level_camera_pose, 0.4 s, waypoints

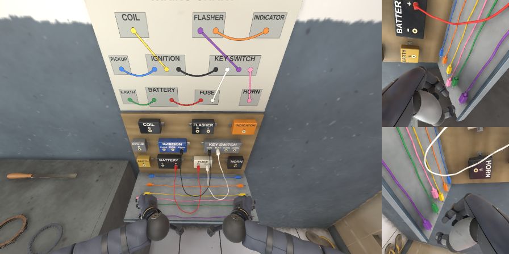R 243 690 288, 64 77 2, -2 -2 100, 10, tips 15 29 125, 15 64 126, 6 44 74, -9 40 66, -21 39 59. L -208 692 295, -63 77 4, -4 2 -100, 9, tips 15 -29 124, 15 -64 125, 6 -44 74, -10 -41 66, -21 -39 59. Base. Head 0 39. Camera 742, 0 62 78, 100 0 0
R561673322564577502498498600010t500500500i500500500m500500500r500500500l500500500 L448673324437577504496502400009t500500500i500500500m500500500r500500500l500500500 B500500500 E500500

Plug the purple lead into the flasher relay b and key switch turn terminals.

R561682324565576498502500600010 L448682325436577497504500400009t500499500r500500499l501500499
